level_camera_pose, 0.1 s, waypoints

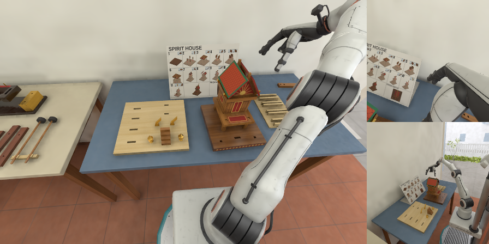R 424 361 690, -39 92 -3, -6 1 100, 136, tips 22 -15 175, 33 147 177, 9 149 178, -14 57 94, -30 56 85. Base. Head -4 51. Camera 615, 0 78 63, 100 0 0
R606590423461592497494501600136t500500500i500500500m500500500r500500500l500500500 B500500500 E500500

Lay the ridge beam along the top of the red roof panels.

R606590422459591497493501600136i500501500l501499500 B499413500 E498500
